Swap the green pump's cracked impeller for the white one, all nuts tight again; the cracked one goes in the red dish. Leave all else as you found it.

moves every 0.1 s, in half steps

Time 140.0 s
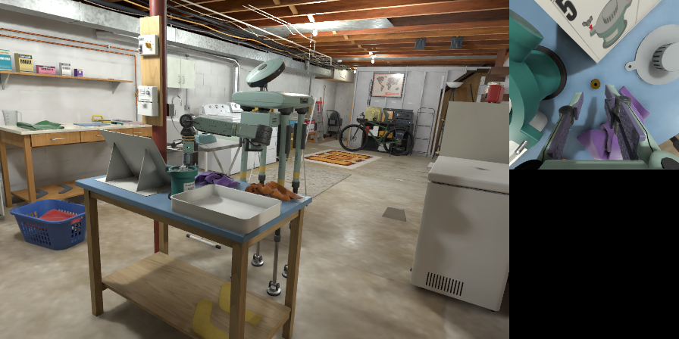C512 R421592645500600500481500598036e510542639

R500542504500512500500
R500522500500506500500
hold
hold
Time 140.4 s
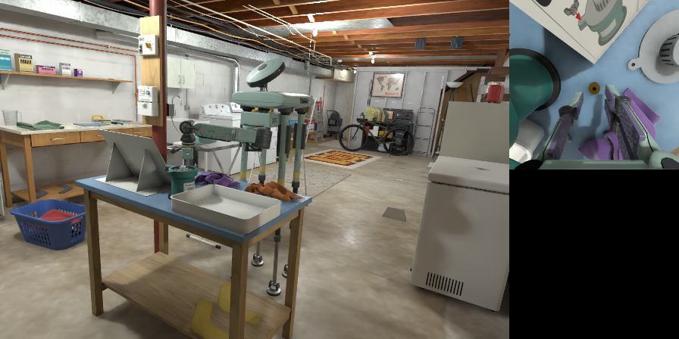C512 R421598645500600500487500599036e510545639

hold
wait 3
R500514500
R500530500
R500542500
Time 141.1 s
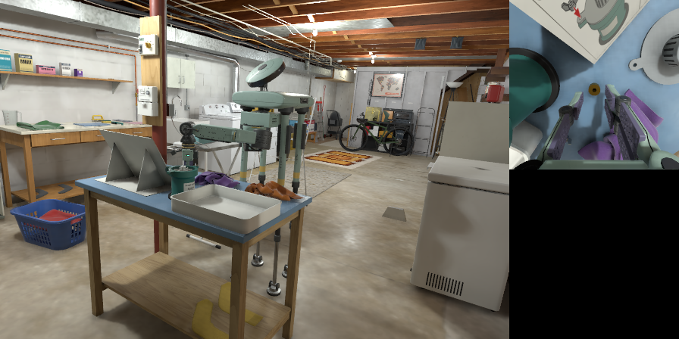C512 R421601645500600500487500599036e511547638

R500542500
R502536500
R500526500500500500464
R500516500
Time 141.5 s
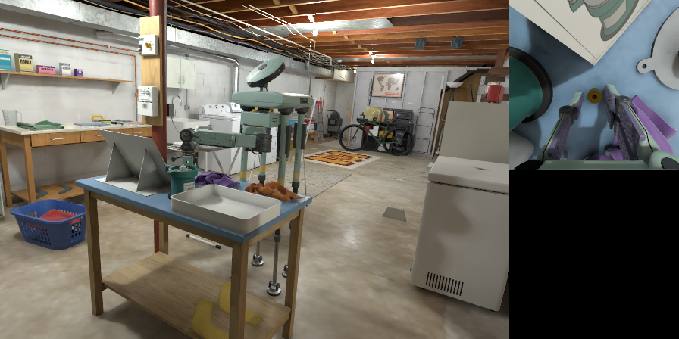C512 R421608645500600500487500599035e511550638

hold
hold
hold
R500500500
